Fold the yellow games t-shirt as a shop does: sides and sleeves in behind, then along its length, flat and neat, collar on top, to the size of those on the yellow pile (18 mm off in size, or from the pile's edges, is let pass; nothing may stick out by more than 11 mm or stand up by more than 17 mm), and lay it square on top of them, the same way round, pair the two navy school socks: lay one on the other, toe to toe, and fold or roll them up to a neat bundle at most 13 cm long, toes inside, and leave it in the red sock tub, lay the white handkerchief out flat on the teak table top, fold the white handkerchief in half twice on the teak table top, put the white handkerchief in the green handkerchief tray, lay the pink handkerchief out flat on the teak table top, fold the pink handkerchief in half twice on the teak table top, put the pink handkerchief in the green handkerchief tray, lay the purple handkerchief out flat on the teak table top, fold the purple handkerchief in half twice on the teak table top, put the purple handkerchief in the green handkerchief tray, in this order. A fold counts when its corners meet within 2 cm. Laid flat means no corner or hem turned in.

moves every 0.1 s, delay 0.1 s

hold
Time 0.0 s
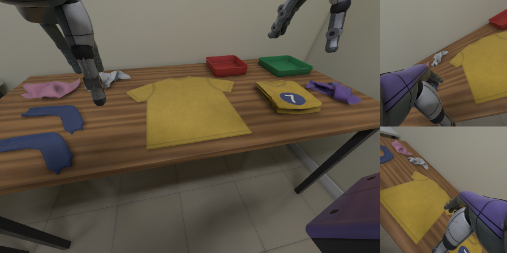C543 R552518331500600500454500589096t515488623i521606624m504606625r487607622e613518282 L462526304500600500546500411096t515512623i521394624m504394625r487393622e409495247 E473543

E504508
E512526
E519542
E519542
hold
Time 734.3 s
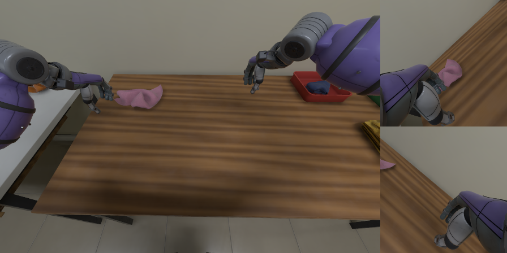C552 R553581360500600500488500599035t515522624i521572625m504572625r487573622e605534278 L426586342499600500475499403050t515485624i521421625m504421626r487421622e391568257 E500552

hold
L496505511500499500500
L492510522500497500500t500498500r500501500
L489513530499496500500t500499500i500501500m500501500
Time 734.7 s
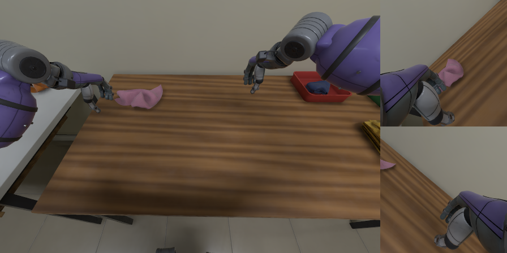C552 R553581360500600500488500599035t515522624i521572625m504572625r487573622e604534278 L424587345499600499476499403050t515485624i521421625m504421626r487421622e392568258 E500552

L488514534500496500500
L488516535500495500500t500495500i500503500m500502500r500501500
L487519537500494500500t500499500i500502500m500502500r500502500
L486520538500494501500t500495500i500503500
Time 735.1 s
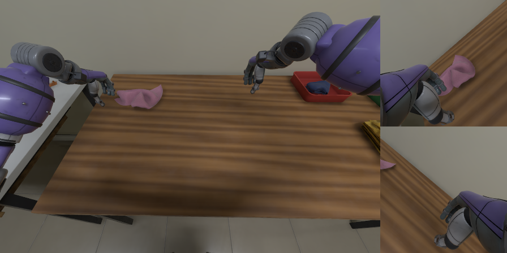C552 R553581360500600500488500599035t515522624i521572625m504572625r487573622e604534278 L419594359500600498482498402045t515482624i521423625m504422626r487422622e398568266 E500552

L487521537500494501500t500501500i500501500r500502500
L488521534500494501500t500501500i500501500m500501500
L490521530501493500500t500501500r500502500
L491522526501493500500t500499500i500501500m500502500r500501500
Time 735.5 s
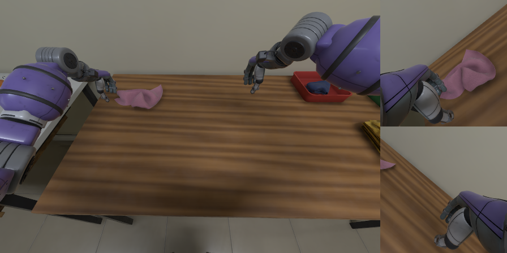C552 R553581360500600500488500599035t515522624i521572625m504572625r487573622e604534278 L414603374500600497491497400043t515482624i521424625m504424625r487424622e407566277 E500552

L493522521500493501500t500499500m500501500r500501500
L495521516500494501500t500495499i500503499m500502499
L497520511500496501500t500499500i500501500m500501500
L498519508
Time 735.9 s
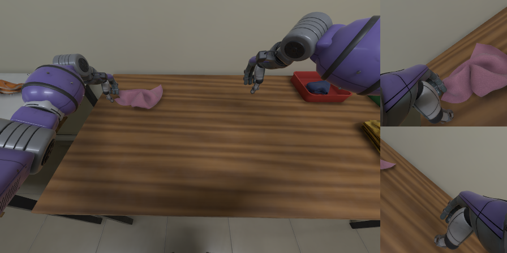C552 R553581360500600500488500599035t515522624i521572625m504572625r487573622e604534278 L411612382500600496500496400039t515479624i521426625m504425625r487425622e416562285 E500552

L499518507500499500500
L500516506500499500500
L500514504
L500513502500499501500
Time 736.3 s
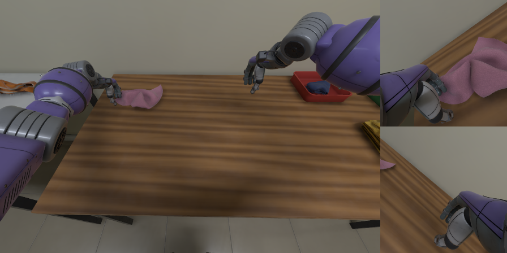C552 R553581360500600500488500599035t515522624i521572625m504572625r487573622e604534278 L411619385500600495501495400040t515480624i521426625m504426625r487425622e422559290 E500552

L501510501
L501506501
hold
hold
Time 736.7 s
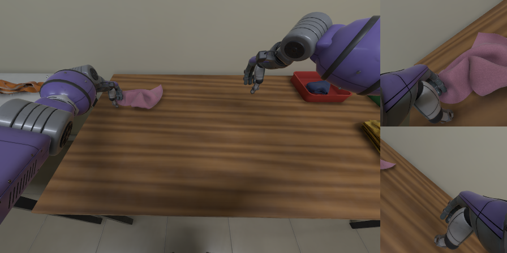C552 R553581360500600500488500599035t515522624i521572625m504572625r487573622e604534278 L411623385500600495502495400040t515481624i521426625m504426625r487425622e425557293 E500552

L499500499499500500500
hold
L500500500
hold
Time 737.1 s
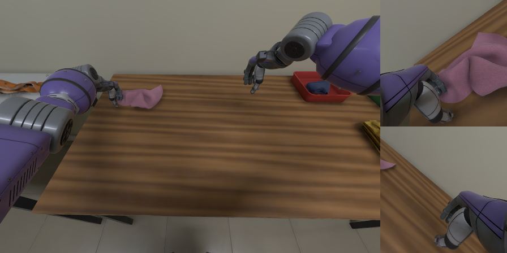C552 R553581360500600500488500599035t515522624i521572625m504572625r487573622e604534278 L411623385500600495502495400040t515481624i521426625m504426625r487425622e426556293 E500552

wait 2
L500501500
L500502500500499500500t500501500i500499500m500499500
L500503496
L500503491i500498500m500498500r500499500
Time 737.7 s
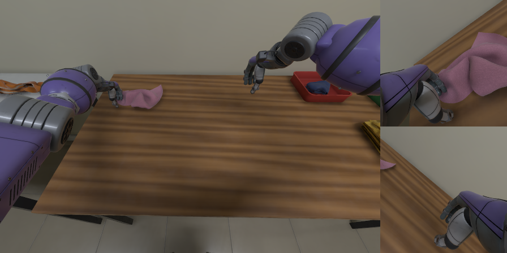C552 R553581360500600500488500599035t515522624i521572625m504572625r487573622e604534278 L411623385500600495503495400040t515481624i521426625m504426625r487425622e426555294 E500552

L500502486t500501500i500498500
L501503482499500499500t500501500i500498500m499498500r500498500
L502503480i500499500r500499500
L502503477498500500500t500502500r500499500
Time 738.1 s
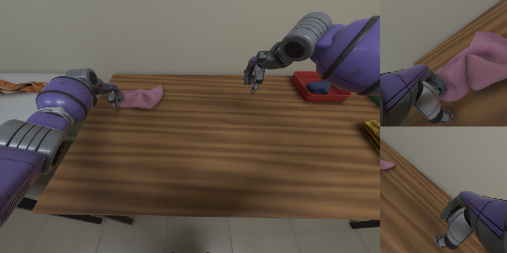C552 R553581360500600500488500599035t515522624i521572625m504572625r487573622e604534278 L412623380500600495503495400043t515482624i521423625m504424625r487424622e419566285 E500552

L502503474
L502503473i500500501m500499500r500499500
L502503471i500500501r500499500
L503503469t500501500m501499500r500498500
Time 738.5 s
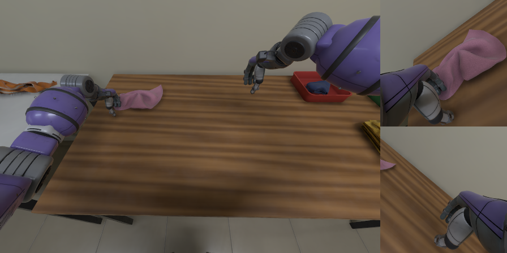C552 R553581360500600500488500599035t515522624i521572625m504572625r487573622e604534278 L412623370500600495503495400046t515483624i521421625m503422625r487423622e411573275 E500552

L503503467i500502499
L502503467t500502500i500502499
L502503466
L503502467m500499500r500499500
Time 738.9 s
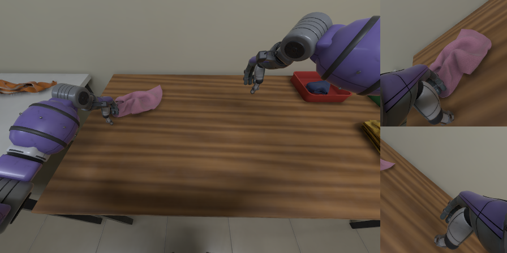C552 R553581360500600500488500599035t515522624i521572625m504572625r487573622e604534278 L414623357500600495503495400048t514484624i521421625m504421625r487421622e403578262 E500552

L503502468
L502502469
L502502471
L503502472i499500500
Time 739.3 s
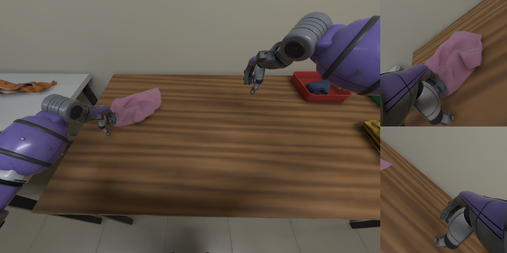C552 R553581360500600500488500599035t515522624i521572625m504572625r487573622e604534278 L415623344500600495503495400050t514485624i521421625m504420625r487420622e397579250 E500552

L503502474m499500500
L502502477
L501503480
L501503482i501501500
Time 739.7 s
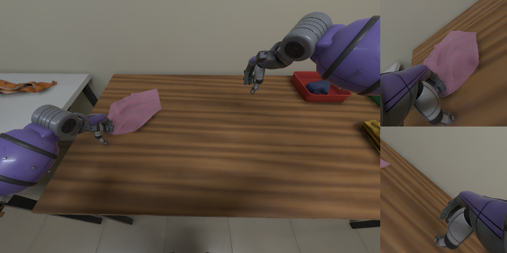C552 R553581360500600500488500599035t515522624i521572625m504572625r487573622e604534278 L416623334500600495503495400050t514485624i520420625m504420625r487420622e393578241 E500552

L501502485
L501502488m501500501
hold
hold
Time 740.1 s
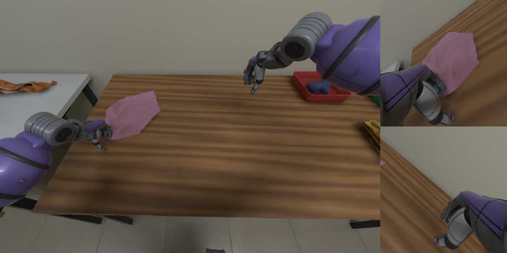C552 R553581360500600500488500599035t515522624i521572625m504572625r487573622e604534278 L416623327500600495503495400050t514485624i521420625m503420625r487420622e391577235 E500552

L500503499
hold
B499500500
Lm500501500 B492500500
Li500499500 B479500499
B465499498
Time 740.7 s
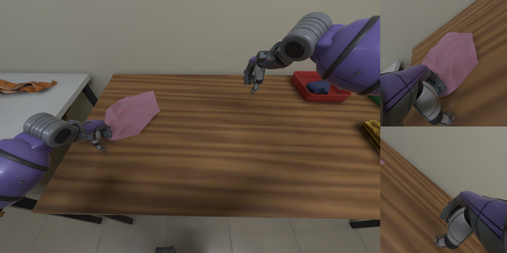C552 R553581360500600500488500599035t515522624i521572625m504572625r487573622e604534277 L416623327500600495503495400050t514485624i521421625m504420625r487420622e390577234 E500552

Li500501500 B452499498
B444499498
B440499498
Li500502501 B440499497
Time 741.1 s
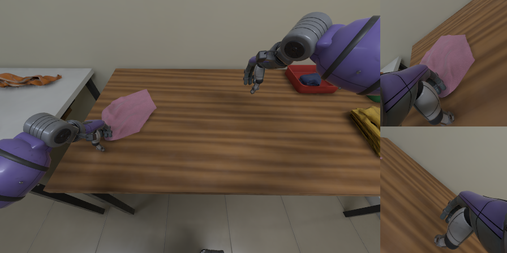C552 R553581360500600500488500599035t515522624i521572625m504572625r487573622e604534278 L416623327500600494503494400050t514485624i521419625m504421625r487420622e390577235 E500552

B446499498
Li500502500 B453499498
B465499499
L500503501i500503500 B479500499
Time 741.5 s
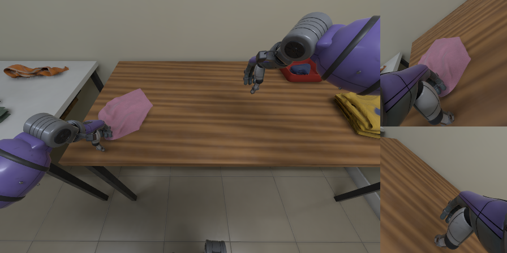C552 R553581360500600500488500599035t515522624i521572625m504572625r487573622e604534278 L416623327500600495503495400050t514485624i521420626m504421625r487420622e390577236 E500552

hold
Lm500499500
hold
Li500498500
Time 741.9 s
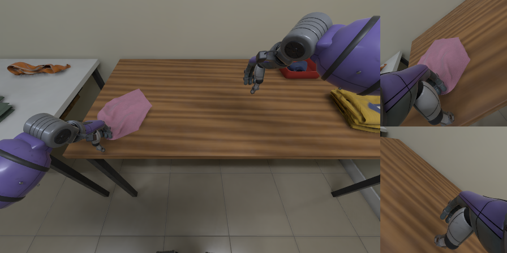C552 R553581360500600500488500599035t515522624i521572625m504572625r487573622e605534278 L416623327500600494503494400048t514485624i521424626m504422625r487420622e390577235 E500552

Li500496500
Li500495500
hold
Li500496500
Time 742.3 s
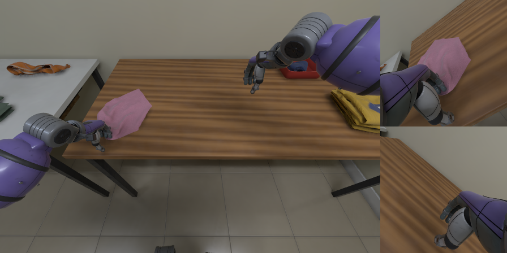C552 R553581360500600500488500599035t515522624i521572625m504572625r487573622e604534278 L416623327500600494503494400049t514485624i521423625m504421625r487420622e390577235 E500552

Li500496500
hold
L500500500500500500500i499497500
hold
Lm499500501
Li501501500
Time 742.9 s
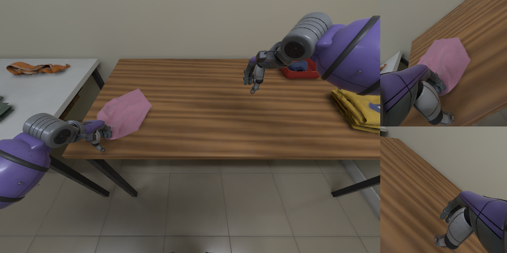C552 R553581360500600500488500599035t515522624i521572625m504572625r487573622e604534278 L416623327500600494503494400051t514485624i520419625m504420625r487420622e390577235 E500552

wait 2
Li500501500
L500499501
L499495501499501500500
L499491503m501500499
L499490506499501500500
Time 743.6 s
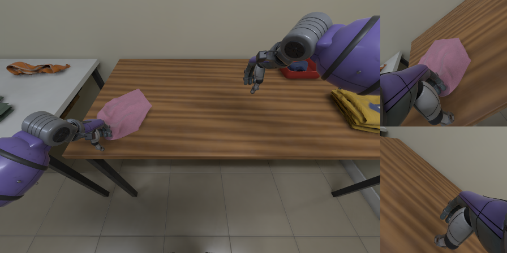C552 R553581360500600500488500599035t515522624i521572625m504572625r487573622e604534278 L416621327500600494502494400050t514485624i521421625m503420626r487420622e390576235 E500552

L500493508
L500496510500501500500
L500499508
hold
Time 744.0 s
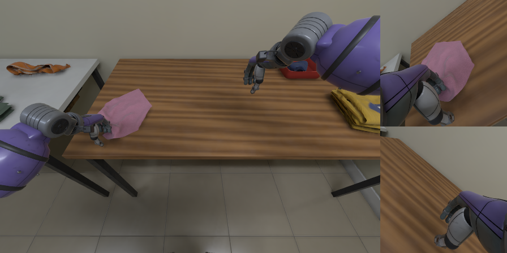C552 R553581360500600500488500599035t515522624i521572625m504572625r487573622e604534278 L416619331500600493501493400050t514485624i521421625m504421625r487420622e390576239 E500552

L499500501
hold
hold
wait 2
L498501500500508499500
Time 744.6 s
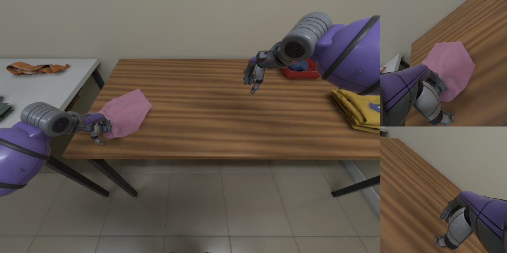C552 R553581360500600500488500599035t515522624i521572625m504572625r487573622e604534278 L416619331500600493501493400050t514485624i521421625m504421625r487420622e391576240 E500552

L496501500500515499500
L495502500500517500500
L495502500500516500500
L496503501500516500500
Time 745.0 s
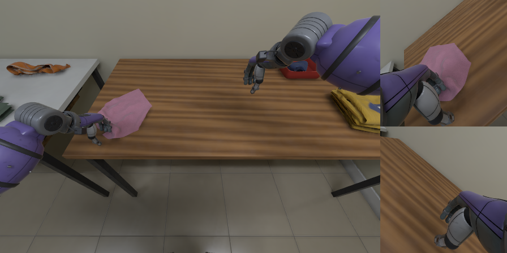C552 R553581360500600500488500599035t515522624i521572625m504572625r487573622e605534278 L414619331499600493484493402050t514485624i521421625m504421625r487420622e388573240 E500552

L496504501500516500500
L496506501500515500500
L496506502500514500500
L497506501500510500500
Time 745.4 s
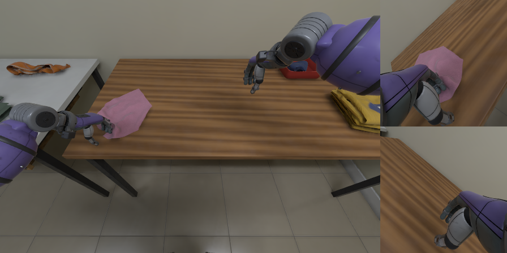C552 R553581360500600500488500599035t515522624i521572625m504572625r487573622e604534278 L412621332497600494461493408050t514485624i521421625m504421625r487420622e387571241 E500552

L499504501500506500500
L500503500500503500500
L500501500
hold
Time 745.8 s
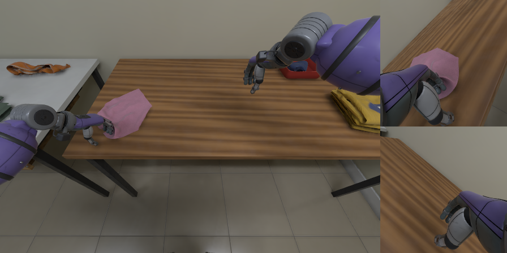C552 R553581360500600500488500599035t515522624i521572625m504572625r487573622e604534278 L412623332497600494452493413050t514485624i521421625m504421625r487420622e388571242 E500552

hold
L500501499
L500502497500498500500
L501502495500497500500
L501502493499496500500i500501501
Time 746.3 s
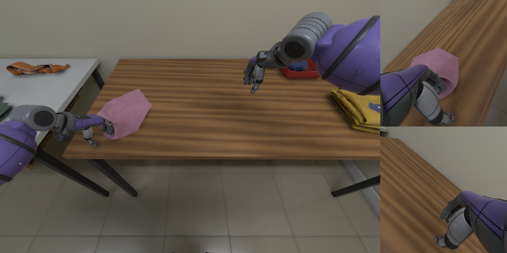C552 R553581360500600500488500599035t515522624i521572625m504572625r487573622e604534278 L412623331497600494453494412050t514485624i521420625m504421625r487420622e387571242 E500552

L501502492499494500500
L502502490499493500500
L503502488499491500500
L503502488499490500500
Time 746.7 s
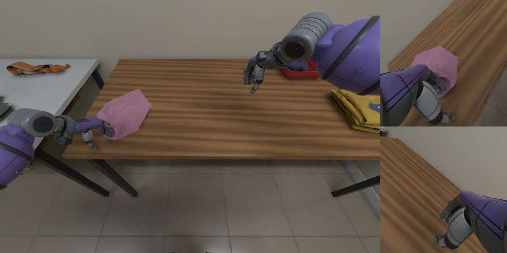C552 R553581360500600500488500599035t515522624i521572625m504572625r487573622e604534278 L412623328498600494461494408050t514485624i521420626m504421625r487420622e386570238 E500552

L503502488499489500500
L503502488499489500500i500502499
L504502488499489501500
L503502489499489501500
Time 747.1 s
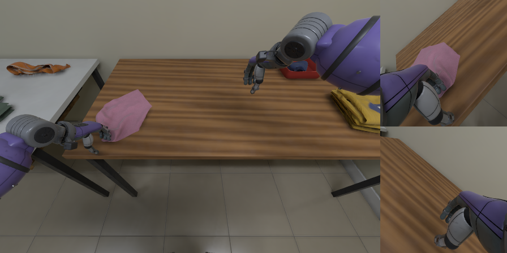C552 R553581360500600500488500599035t515522624i521572625m504572625r487573622e604534278 L414623323499600493476493403050t514485624i521421625m504421625r487420622e385570233 E500552

L503503489503490500500
L502504489508491499500i501501500
L503505487512492498500
L503506487515492499500m499500501
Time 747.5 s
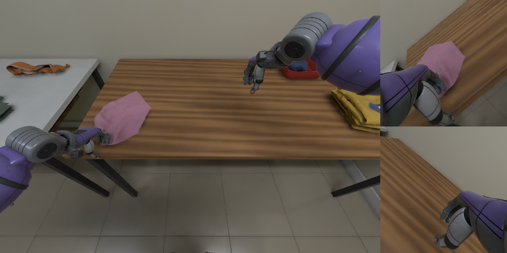C552 R553581360500600500488500599035t515522624i521572625m504572625r487573622e604534278 L415623319500600502490502400050t514485624i521421625m504420625r487420622e385571226 E500552

L503506487516493499500
L502507487516494499500
L502508488517496500500i499499500m500502500
L501508488518498500500
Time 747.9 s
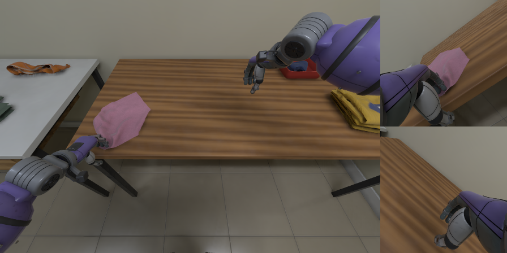C552 R553581360500600500488500599035t515522624i521572625m504572625r487573622e604534278 L416625315501597525500525403050t514485624i522422625m503419626r487420622e392578210 E500552

L501508489518500500500m501503500
L500509490518500500500m501503500
L500509491518500500500m501503500
L501509492518499500500m500504499
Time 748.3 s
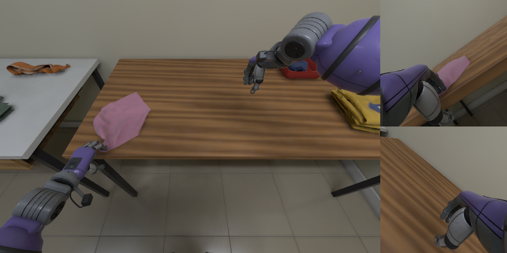C552 R553581360500600500488500599035t515522624i521572625m504572625r487573622e604534278 L416628312500586550500550414051t514485624i521421625m504419626r487420622e405584195 E500552

L500508494517499500500
L500508495516500500500m500504499
L500508497515500500500
L500508499514500500500m500504500
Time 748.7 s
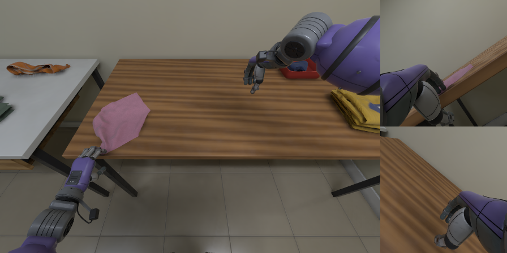C552 R553581360500600500488500599035t515522624i521572625m504572625r487573622e604534278 L417630310500571570500570429051t514485624i521420625m504420625r487420622e417590189 E500552

L500506500511500500500i500502501
hold
L500503500501500500500
Li501503500
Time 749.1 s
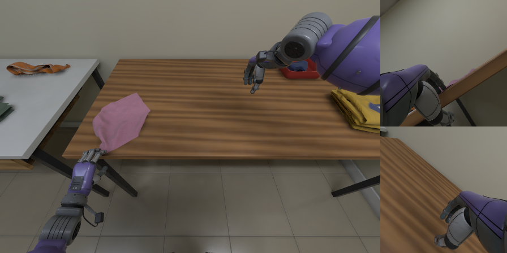C552 R553581360500600500488500599035t515522624i521572625m504572625r487573622e604534278 L417631310500562579500579438051t514485624i521419626m504420626r487420622e423593190 E500552

Lm500505499
L500500500
L500496501i500504499
L499495504
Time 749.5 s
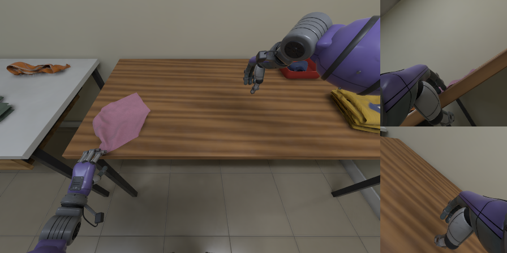C552 R553581360500600500488500599035t515522624i521572625m504572625r487573622e604534278 L417630310500562579500579438050t514485624i522420626m504421625r487420622e423593190 E500552

L497496510i500501499
L497499512i500498500m500498500
L498502509m500496500
L499504504
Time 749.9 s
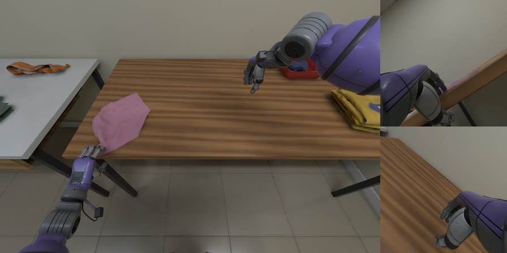C552 R553581360500600500488500599035t515522624i521572625m504572625r487573622e604534278 L416629314500562579500579438048t514485624i521422625m504423625r487420622e422594192 E500552

L500505501
L500504499
L500503498
L500502496m500501501
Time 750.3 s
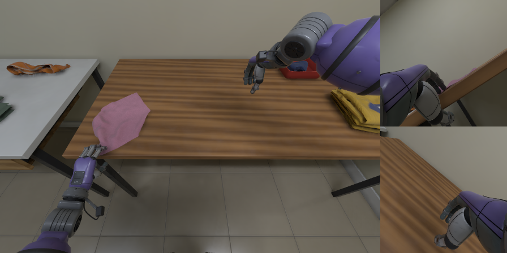C552 R553581360500600500488500599035t515522624i521572625m504572625r487573622e604534278 L415631314500562579500579438051t514485624i521420625m504420625r487420622e422594194 E500552

L500502495
L500501495t501499500i500501500m500501500r500503500
L500500497t501489499i499506500m500503499r500504500
L500499498t500498500i500502500r500502500
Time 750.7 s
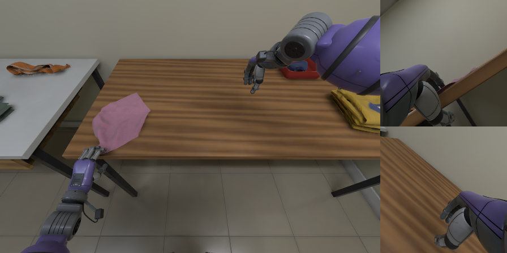C552 R553581360500600500488500599035t515522624i521572625m504572625r487573622e604534278 L416631312500562579500579438051t515485624i521419625m504418626r487422622e422594192 E500552

L500498499t500497500i500505500m500505500r500503500
L500498499t500498500i500505500m500505500r500505500
L500497499i500505500m500505500
L500498499t500497500i500505500m500505500r500505500
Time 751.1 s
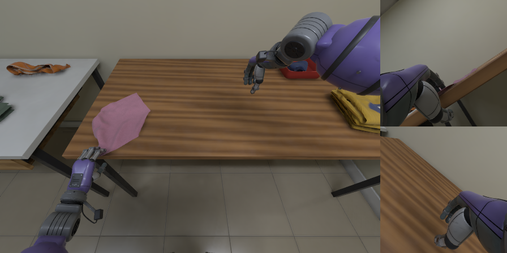C552 R553581360500600500488500599035t515522624i521572625m504572625r487573622e604534278 L416630312500562579500579438041t515479624i521423625m504423625r487427622e422593191 E500552

L500498499t500497500i500505500m500505500r500504500
L500497499t500497500i500505500m500505500r500505500
L500497499t500497500i500506500m500505500
L500498499t500497500i500506500m500505500r500505500
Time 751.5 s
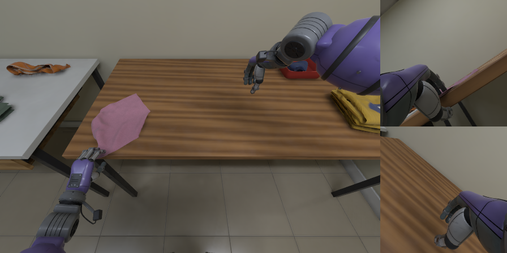C552 R553581360500600500488500599035t515522624i521572625m504572625r487573622e604534278 L416629312500562579500579438032t515476624i521429626m504429625r487432622e422593191 E500552

L500498499t500497500i500506500m500505500
L500498499t500496500i500507499m500506499r500505500
L500498499t500496500i500507499m500506499r500506500
L500498500t500496500i500507500m500506500r500506500
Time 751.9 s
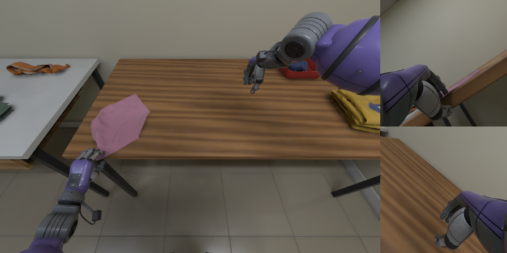C552 R553581360500600500488500599035t515522624i521572625m504572625r487573622e604534278 L416628311500562579500579438022t515472624i521435626m504434625r487438622e422592190 E500552

L500498500t500496500m500505500r500506500
L500498500t499496500i500506500m500505500r500506500
L500499501t499496500i500508499m500506500r500506500
L500499501t500496500i500508499m500506500r500506499
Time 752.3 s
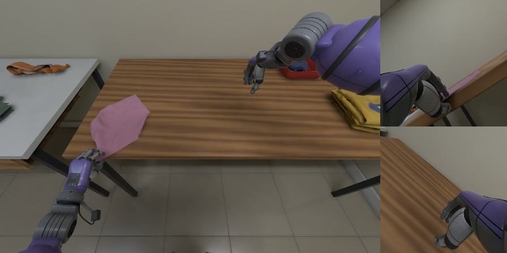C552 R553581360500600500488500599035t515522624i521572625m504572625r487573622e604534278 L416626311500562579500579438012t515467624i521440626m504440626r487444622e422592190 E500552

Lt500496500i499508499m500506499r500507499
Lt500496500i499508499m500507499r500506499
Lt500496500i500508498r501501500
Lt500495500i500508498m500506499
